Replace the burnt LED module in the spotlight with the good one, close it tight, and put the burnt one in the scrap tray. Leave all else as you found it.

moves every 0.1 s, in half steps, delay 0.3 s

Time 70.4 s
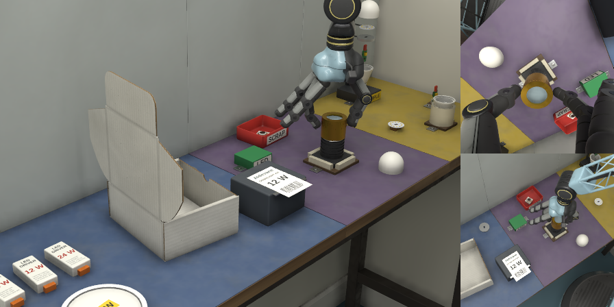C526 R561674662500600500405500470062t500456675i530622660m500542678r470623659e639520646

R502500501498400499500e522516549
R500500500500400500500
R500500500499398502500
R498500499500396500500
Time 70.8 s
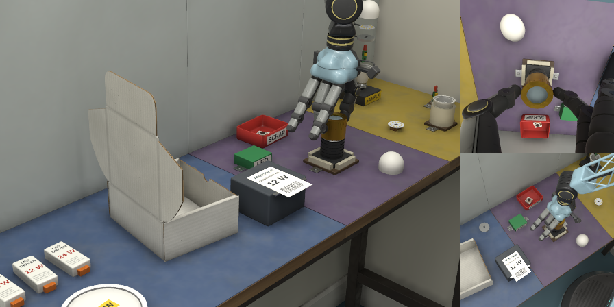C526 R561674662500600500448500415062t500456675i530622660m500542678r470623659e643523654

R499500502498394499500e523530569
R500500500498392499500
R499500502500392500500
R500500500500394500500
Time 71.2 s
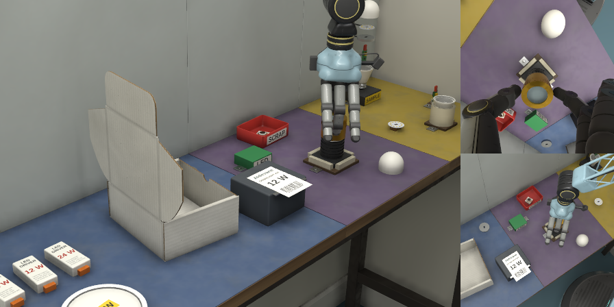C526 R561674662500600500520500402062t500456675i530622660m500542678r470623659e648528666

R498500499500394500500e523550573
R500502500500396500500
R500502500500408500500
R501500498500444500500
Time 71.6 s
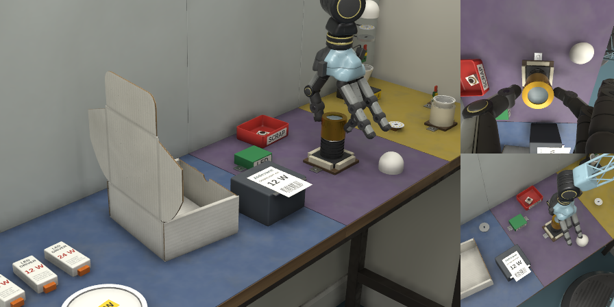C526 R561674662500600500583499444062t500456675i530622660m500542678r470623659e653537680

R500500500500480500500
hold
hold
Rt500501501i500503497m500498501r500502498
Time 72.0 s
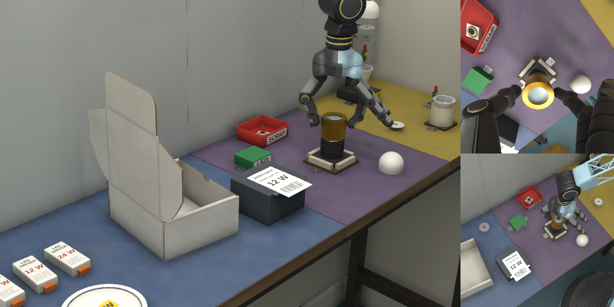C526 R562674662500600500600500495062t500456675i530622660m500542678r470623659e656543689

R501500498t500505501m500495501
R501500496t500508500m500495500
R501500496500508500500t500505500m500494500
R501500498500542500500t500501500m500500499
